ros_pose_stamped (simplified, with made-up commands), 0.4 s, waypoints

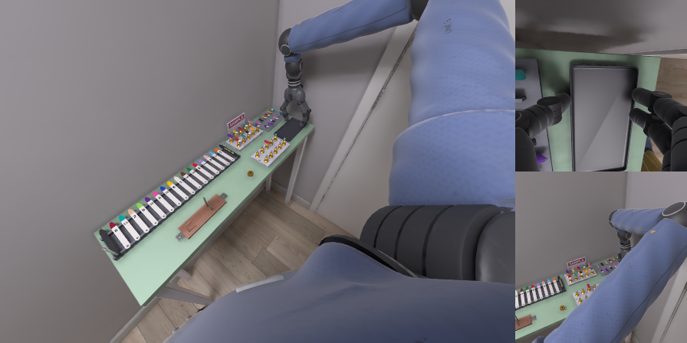R 783 -563 33, -13 -12 -98, -88 -44 17, 80, tips 0 -52 176, 15 50 178, -15 51 178. Base. Camera 127 -40 571, 58 -27 -77, -42 -91 0
pose: {position: {x: 0.7834, y: -0.5632, z: 0.0331}, orientation: {x: 0.847, y: -0.524, z: -0.026, w: 0.085}}
gripper: {position: 0.0800}
thumb: {thumb_x: 0.0000, thumb_y: -0.0519, thumb_z: 0.1765}
index: {index_x: 0.0152, index_y: 0.0505, index_z: 0.1777}
middle: {middle_x: -0.0152, middle_y: 0.0508, middle_z: 0.1780}
base: {forward: 0.0000, left: 0.0000, turn_left: 0.000}

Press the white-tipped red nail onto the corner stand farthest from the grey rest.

pose: {position: {x: 0.7764, y: -0.5688, z: 0.0331}, orientation: {x: 0.847, y: -0.524, z: -0.027, w: 0.085}}
gripper: {position: 0.0798}
thumb: {thumb_x: 0.0000, thumb_y: -0.0513, thumb_z: 0.1761}
middle: {middle_x: -0.0152, middle_y: 0.0507, middle_z: 0.1781}
base: {forward: -0.0001, left: 0.0003, turn_left: 0.000}
